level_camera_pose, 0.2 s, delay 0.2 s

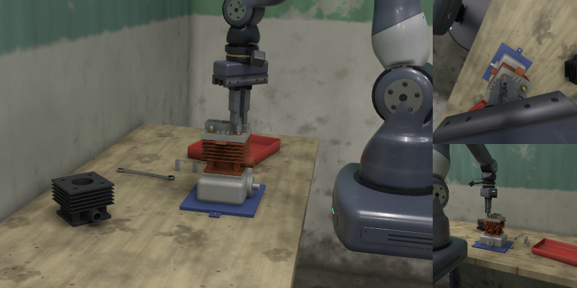R 55 284 1193, -1 100 0, -80 -1 -60, 11. Base. Camera 1238, 1 27 96, 100 -3 0
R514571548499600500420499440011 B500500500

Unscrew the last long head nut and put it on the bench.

R514571548499600500485500401000
